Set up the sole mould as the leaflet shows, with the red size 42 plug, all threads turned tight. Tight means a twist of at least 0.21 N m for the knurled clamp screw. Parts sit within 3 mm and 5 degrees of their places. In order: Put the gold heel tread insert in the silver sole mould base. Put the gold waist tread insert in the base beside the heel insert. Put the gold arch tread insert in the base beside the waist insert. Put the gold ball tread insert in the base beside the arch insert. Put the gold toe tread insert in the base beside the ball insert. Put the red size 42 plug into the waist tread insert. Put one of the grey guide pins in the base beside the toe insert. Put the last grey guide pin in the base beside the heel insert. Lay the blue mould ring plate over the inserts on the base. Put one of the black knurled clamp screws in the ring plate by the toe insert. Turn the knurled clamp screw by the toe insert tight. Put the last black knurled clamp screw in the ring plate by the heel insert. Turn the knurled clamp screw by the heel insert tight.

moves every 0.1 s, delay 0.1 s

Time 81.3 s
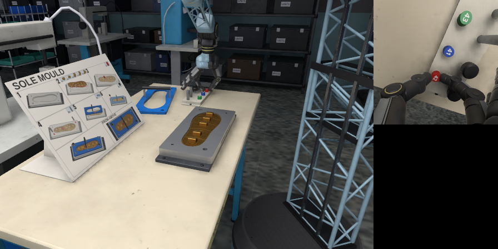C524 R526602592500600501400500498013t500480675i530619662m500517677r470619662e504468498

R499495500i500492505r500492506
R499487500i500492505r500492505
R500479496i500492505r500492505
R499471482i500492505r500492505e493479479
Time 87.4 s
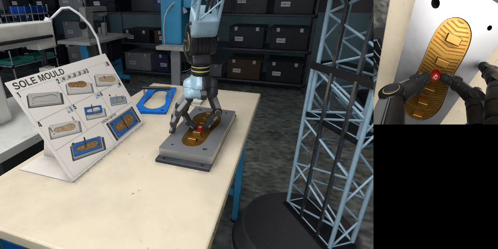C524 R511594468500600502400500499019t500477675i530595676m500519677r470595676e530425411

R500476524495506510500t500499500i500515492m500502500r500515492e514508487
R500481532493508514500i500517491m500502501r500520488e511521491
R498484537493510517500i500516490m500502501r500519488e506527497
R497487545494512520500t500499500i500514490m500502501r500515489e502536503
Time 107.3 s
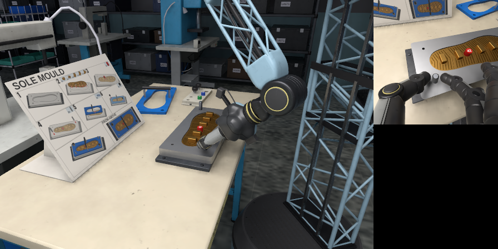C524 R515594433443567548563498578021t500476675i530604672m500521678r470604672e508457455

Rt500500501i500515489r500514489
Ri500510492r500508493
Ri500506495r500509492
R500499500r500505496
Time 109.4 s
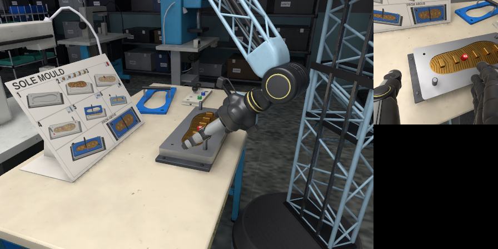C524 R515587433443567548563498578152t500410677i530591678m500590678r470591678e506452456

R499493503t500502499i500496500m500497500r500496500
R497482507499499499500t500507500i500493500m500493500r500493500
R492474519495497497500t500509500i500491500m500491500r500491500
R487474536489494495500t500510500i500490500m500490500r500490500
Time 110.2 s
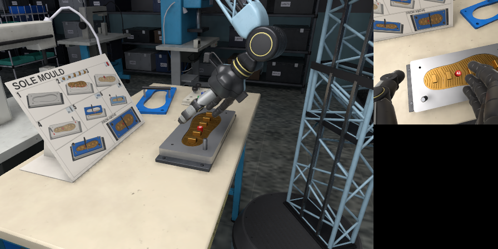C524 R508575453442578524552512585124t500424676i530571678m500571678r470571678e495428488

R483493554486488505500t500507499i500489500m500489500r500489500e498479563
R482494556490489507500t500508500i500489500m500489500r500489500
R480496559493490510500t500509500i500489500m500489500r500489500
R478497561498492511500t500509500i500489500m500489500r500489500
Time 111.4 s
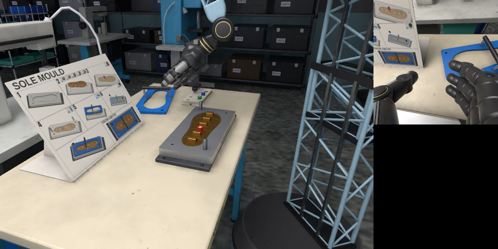C524 R482572523432573511525509597056t500454676i530533678m500533678r470533678e497408523

R478503550506498478500t500512500e505463501
R480503546503498477500t500505499i500497499m500496499e506470506
R482504542501497477500t500501500i500499500m500499500e507478514
R483505540498496478500t500502500e509486525
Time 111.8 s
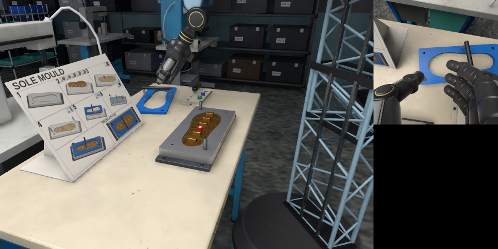C524 R474574543455588515521495598040t500465676i530529678m500529678r470530678e500397526

R483507538496496478500t500504500i500499500m500499500r500499500e511495536
R483508539495496479500t500500501i500500501m500501500r500500501
R482511538494496480500t500502500
R484516539493495482500i500501500
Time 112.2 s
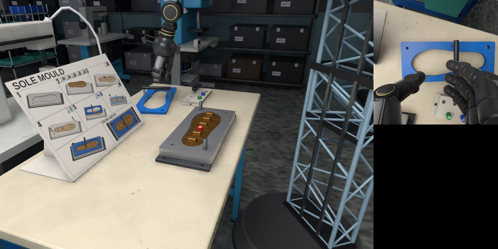C524 R467577558482598508514494599039t500466676i530529678m500529678r470530678e505398543

R486519534494496485500t500502500
R490521526495497490500r500500499
R494518513
R498510505
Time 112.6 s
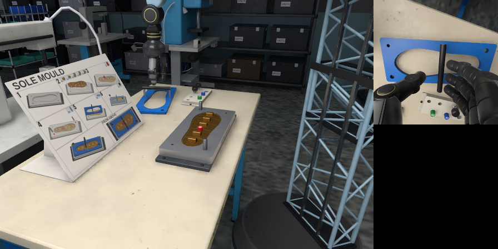C524 R463584570499600501508499600039t500468676i530530678m500530678r470530678e509409555

hold
R500500499500500500500
R500500499
hold
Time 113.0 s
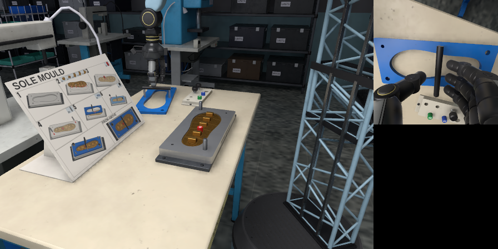C524 R462587571500600500508500600038t500468676i530530678m500530678r470530678e509413557

R501501500
R503505502
R505511505
R504515505
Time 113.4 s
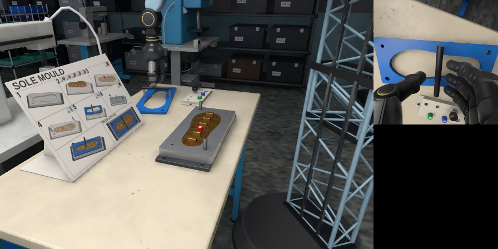C524 R463588572500600500508500600038t500468676i530530678m500530678r470530678e510414558

R502516502500500501500
R500514499
R501511499
R499505501
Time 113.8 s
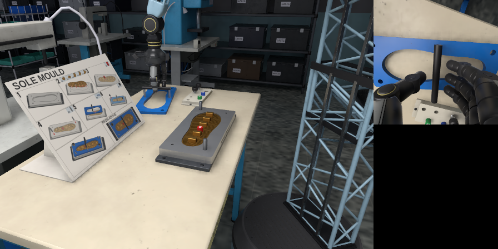C524 R464594573500600500508500600038t500468676i530530678m500530678r470530678e510420559

R500502501
hold
R501500499
hold
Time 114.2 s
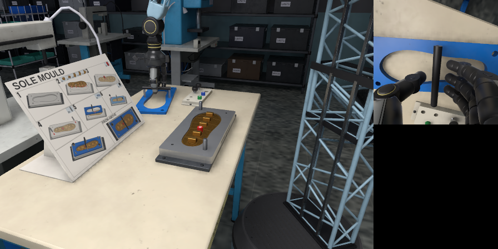C524 R464595573500600500508500600038t500468676i530530678m500530678r470530678e510420559

hold
Rt500502500i500498500m500498500r500499500
Rt500505500i500495500m500495500r500496500
Rt500505500
Rt500505500i500495500m500495500r500496500
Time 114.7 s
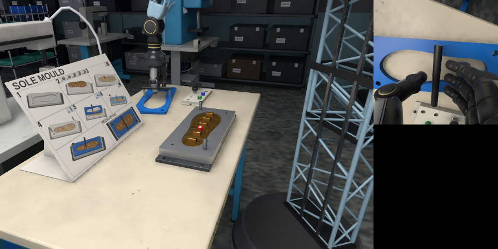C524 R464595573499600500508500600033t500471676i530527678m500527678r470528678e510420559

Rt500505500i500495500m500495500r500496500
Rt500505500i500495500m500495500r500496500
Rt500505500i500495500m500495500r500496500
Rt500505500i500495500m500495500r500496500
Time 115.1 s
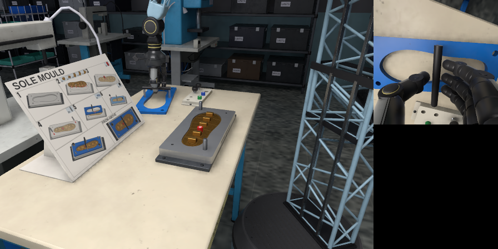C524 R464595573499600500508500600020t500477676i530520678m500520678r470522678e510420559

Rt500505500i500495500m500495500r500496500
Rt500505500i500495500m500495500r500496500
Rt500505500i500499500m500495500r500496500
Rt500501500m500501500r500496501
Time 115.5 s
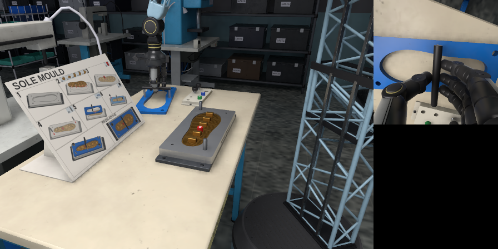C524 R464595573499600500508500600011t500481676i530517678m500516679r470518678e510420559

Rt500499500r500496501
Rm500501499r500499500
Rt500513495i500493497m500492497r500495497
Rt500524489i500487495m500486495r500489495
Rt500531484i500483493m500482493r500484493
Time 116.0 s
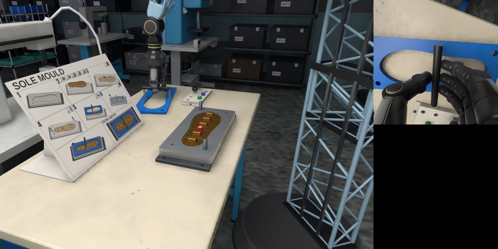C524 R464595573500600500508500600010t500483676i530516678m500516678r470516678e510420559

R500497500
R500494500t500528485
R501486499
R502476498500498500500
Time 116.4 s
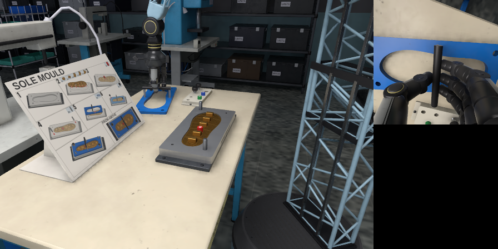C524 R464595573500600500508500600008t500484675i530516678m500515678r470515678e510420558

R509463491500490500500
R520453482500481500500
R531454471500472500500
R538462465500465499500
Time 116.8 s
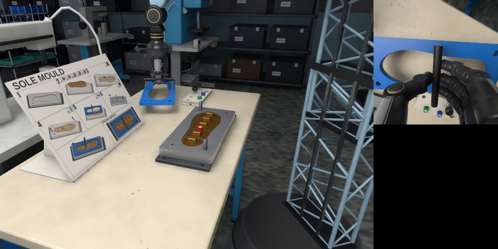C524 R469581568499600500491499600008t500484675i530516678m500515678r470515678e510407558

R542472460500460499500
R542476459500458499500
R542480456500457499500
R541483454500457498500
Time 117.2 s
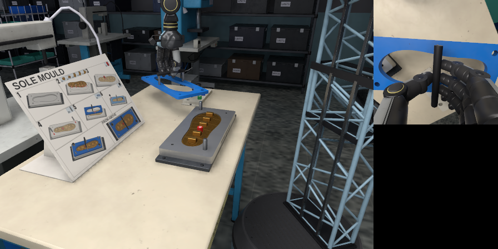C524 R485571553499600501440499580008t500484675i530516678m500515678r470515678e510390550

R537487452500457498500
R533489451500457499500
R530491450500457499500e486493436
R527492448500457499500e490496439
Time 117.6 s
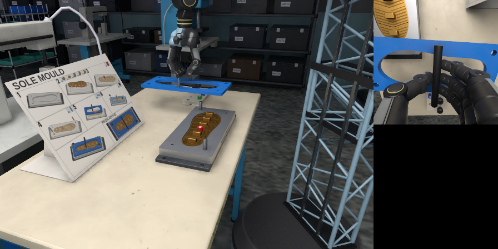C524 R501567531499600500403499524007t500484675i530516678m500515678r470515678e503382522

R524493446500457499500e493499439
R520495444500456499500e495500437
R516496442500457499500e498501438
R513498441500457499500e501499441
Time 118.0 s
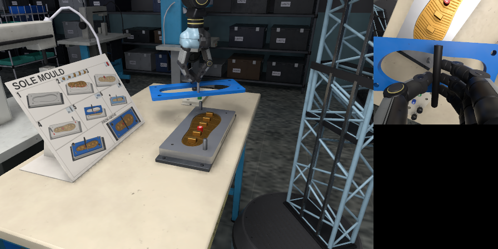C524 R509566509500600500406500465007t500484675i530516678m500515678r470515678e500382497

R510500440500457499500e504500442
R508502440500457499500e507502442
R506505440500458499500e509505439
R505508445500461500500
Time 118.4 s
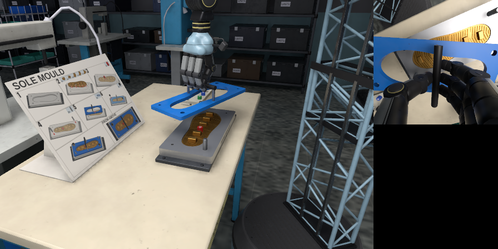C524 R513567488501600501437501423007t500484675i530516678m500515678r470515678e501383479

R503511459500472500500
R503513476500483500500m500482493
R501508491500492500500
hold
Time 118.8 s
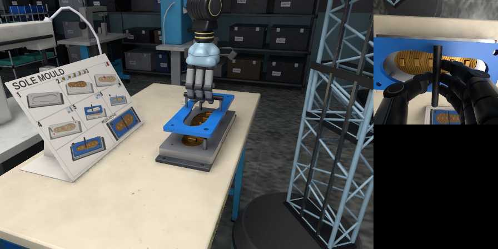C524 R514574473500600501469501405007t500484675i530515678m500515678r470515678e505390457

hold
hold
hold
R499497501498502500500
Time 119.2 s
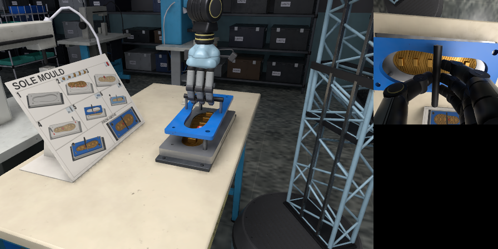C524 R514574473500600501469501405007t500484675i530515678m500515678r470515678e505390457

R498498501496503500500
R498501501
R499505501
R500506499
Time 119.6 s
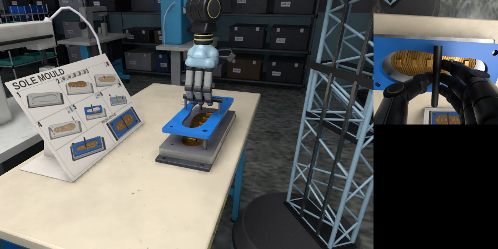C524 R513575473501600497466498406007t500484675i530515678m500515678r470515678e503391462

R500505499
R500505500
R501507501
R501509500
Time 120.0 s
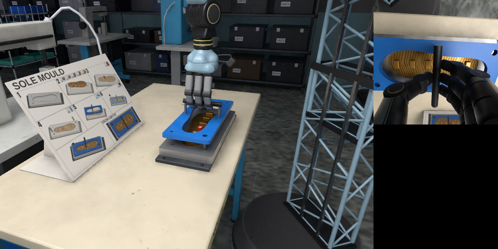C524 R513579473501600498466498406007t500484675i530515678m500515678r470515678e502395462

R500510499
R500510500
R500509501
R500507501
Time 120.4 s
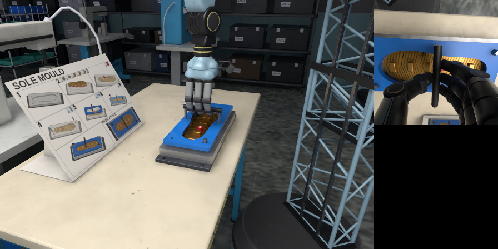C524 R513584473501600498466498406007t500484675i530515678m500515678r470515678e502399461

R500505500
hold
hold
hold
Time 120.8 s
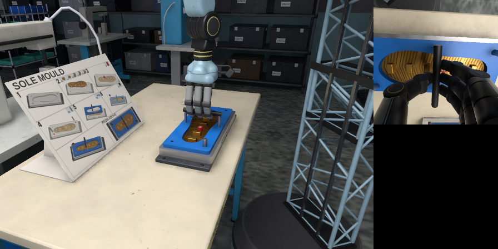C524 R513586473500600498467498406007t500484675i530515678m500515678r470515678e501403461

R500500500t500521490i500488496m500486495r500489496
Rt500507497i500496498m500495498r500496498
Rt500499500i500501500m500501500r500501500
R500500500
Rt500499500i500501500m500501500r500501500
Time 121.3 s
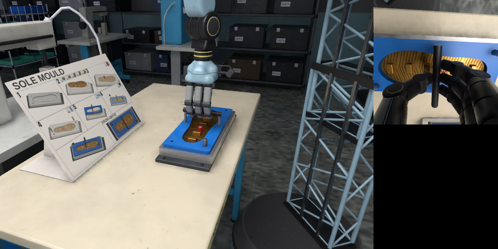C524 R513587473500600498467498406011t500482676i530517678m500517678r470517678e501403461

hold
Rt500498500i500503500m500503500r500503500
Rt500493500i500506500m500506500r500506500
Rt500488500i500510500m500509500r500509500
Rt500487500i500511500m500511500r500511500
Rt500491500
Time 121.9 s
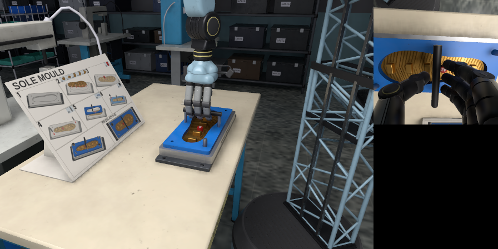C524 R513587473500600497466498406030t500472676i530526678m500526678r470526678e501403461

hold
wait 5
R500499500
R500497500
R500486500
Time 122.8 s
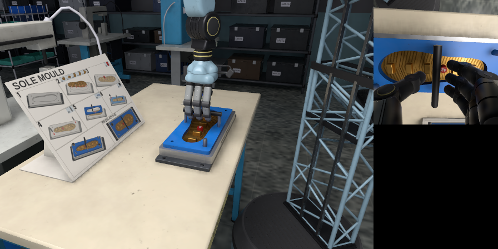C524 R513587473500600497466498406040t500467676i530530678m500530678r470530678e501403461

R501475503500499502500
R500471520500495508500
R502476538500490514500e509494478
R502485545501488519500e507514474
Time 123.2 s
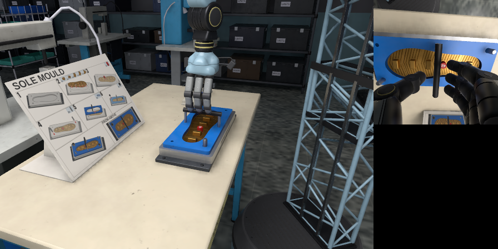C524 R513577478494600497471496404040t500467676i530531678m500530678r470531678e504396457

R501493544503489522500e508535465
R501498541504490523500
R501499541507490525500e503558478
R501500545510490527500
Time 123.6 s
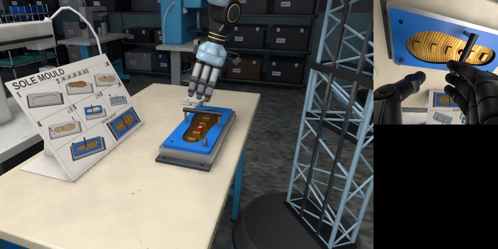C524 R513574494467594497487492401040t500467676i530531678m500530678r470531678e506411447

R501501550513490528500e488565527
R501502552517490525500e488564539
R501502556521491522500e496565529
R501504559522490514500e508563503
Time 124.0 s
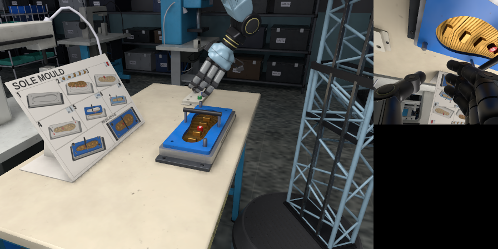C524 R512574510440580505499505400040t500467676i530531678m500530678r470531678e503429454

R500503559523491506500e510549498
R498504563521491495500
R497505566517491484500
R495505560511491477500
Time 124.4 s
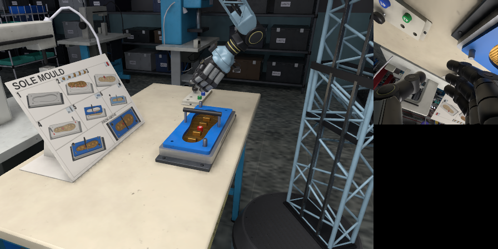C524 R512575534432571517512534407040t500467676i530531678m500530678r470531678e505448455

R495505551506491475500
R496505546503492474500
R497506544500492475500
R497506540497492477500
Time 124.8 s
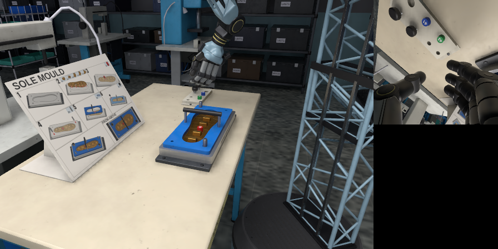C524 R510578555455587518535536413040t500467676i530531678m500530678r470531678e502444462

R497507536496492479500
R496508536495492480500e492495538
R495514541494490480500e499521532
R496521547493488480500e502535539
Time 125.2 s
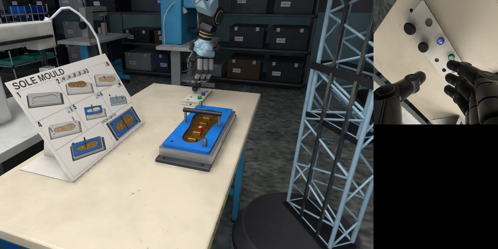C524 R509581570480597509553519417040t500467676i530531678m500530678r470531678e498439478

R498525539494490485500e504535537
R499524526497494492500e504525529
R500517510
R501508502500499500500
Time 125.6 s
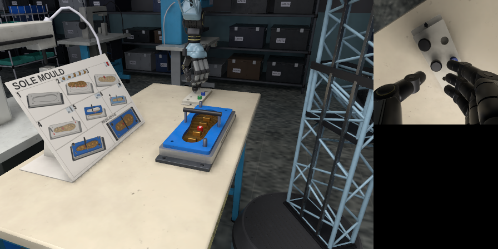C524 R509591585500600500566500425040t500467676i530531678m500530678r470531678e499453493

hold
hold
hold
R503504500
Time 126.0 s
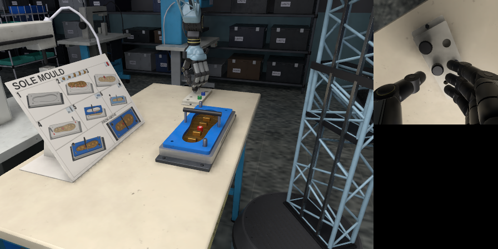C524 R509592585500600500566500425040t500467676i530531678m500530678r470531678e499453493

R506509501
R506514502
R503514502
R501512500
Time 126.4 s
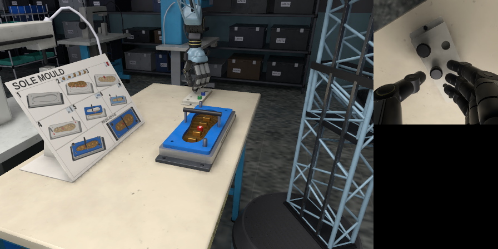C524 R511596586500600500566500425040t500467676i530531678m500530678r470531678e500456495

R500510499501500500500
hold
R500502500
hold
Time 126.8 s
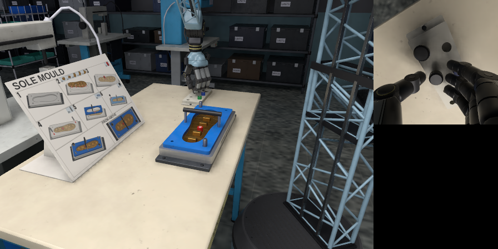C524 R511599586500600501566500425040t500467676i530531678m500530678r470531678e500458495

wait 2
Rt500503500i500497500m500496500r500497500
Rt500505500i500495500m500495500r500495500
Rm500495500
Rt500505500i500495500m500495500r500495500
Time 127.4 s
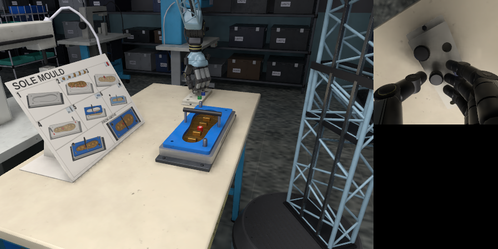C524 R511599586500600501566501425033t500470676i530527678m500527678r470527678e500458495

Rt500505500i500495500m500495500r500495500
Rt500501500i500499500m500499500r500500501
Rt500506498i500498499m500497499r500498499
Rt500513495i500494498m500492497r500494498
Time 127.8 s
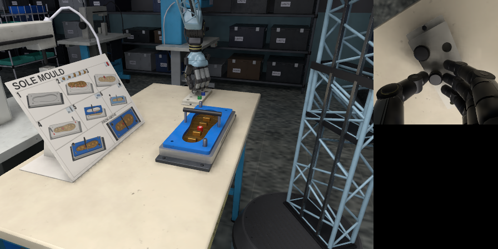C524 R511599586500600501566501425027t500474676i530523678m500524678r470524678e500458495

Rt500517494i500492498m500490497r500492497
R500498500t500514495i500494498m500489496
R500492500t500511497i500496499m500485496r500496499
R500484499t500508498m500487497
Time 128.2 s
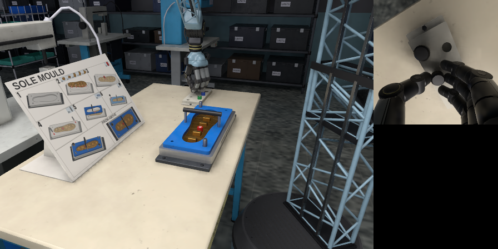C524 R511598586500600501566501425023t500480674i530516675m500527679r470516675e500457495

R503476491500495500500t500505499i500500501r500500501
R508470477500485500500t500503499i500502501m500488497r500502501e498486468
R514471462500475500500t500501500i500503501m500490497r500503501e502491451
R517476451500468500500t500500501i500504501m500491497r500504501e507497440
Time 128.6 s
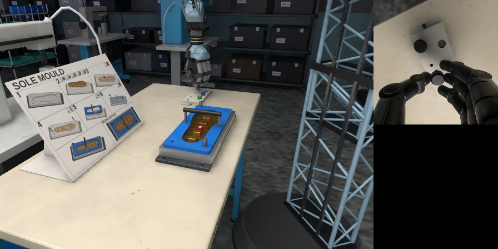C524 R513589580499600501575501434024t500479675i530516676m500526679r470516676e499453489

R520484445500464499500t500499500i500504501m500492498e513503435
R520489443500462499500m500493498r500503501e520509431
R520493443499462500500i500502501m500494499e525513432
R520495444499462500500t500503499m500494498e528512436
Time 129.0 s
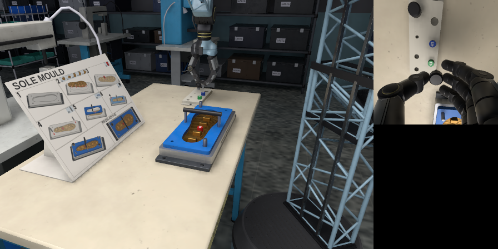C524 R520582559499600501598501478025t500475676i530520677m500524679r470520677e504453463

R520496445500463500500t500506499i500499500m500493498r500499500e522495446
R521498444500462500500t500507498i500498499e514478457
R520499445500463500500e515477460
R519501447500465499500t500505499r500499500e527493453
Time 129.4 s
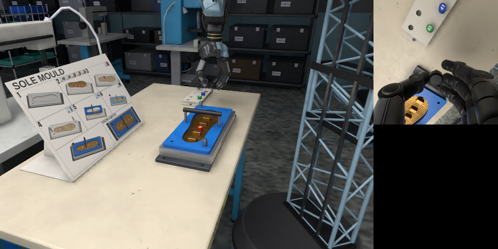C524 R528581536498600501595502530025t500476676i530520677m500524679r470520677e513452440

R517502450500467499500t500504499
R517504452500468500500m500493498
R517506454500469500500t500503499i500501500m500494498r500501500
R514510463500475500500t500502499
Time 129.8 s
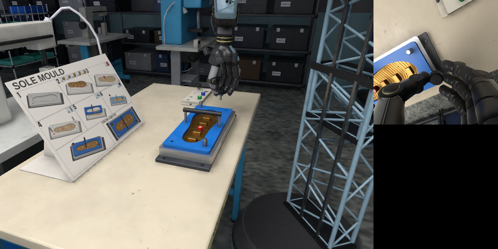C524 R536582514498600501568501573025t500476676i530519677m500524679r470519677e533454414

R510512474499483500500
R504510487499491500500t500503499i500500501m500493498
Rt500505499m500493498r500499500
Rt500506498i500499500m500492498
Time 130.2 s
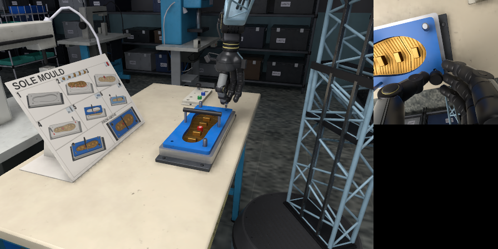C524 R539586507498600500555501583025t500475676i530520678m500524678r470520677e542458407

hold
Rt500505499m500493498
R500500500t500503499m500494498r500501500
R500502498499500499500i500501500
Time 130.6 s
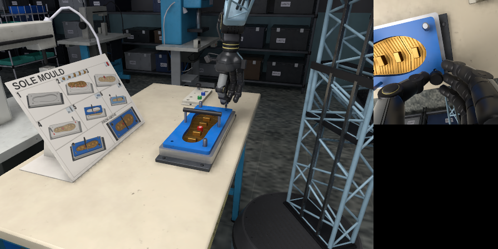C524 R539586507498600500555501583025t500476676i530519677m500524679r470519677e542458407

R500503497498500499500
R500504498m500493498
R500503500t500504499
R500504500i500499500r500499500
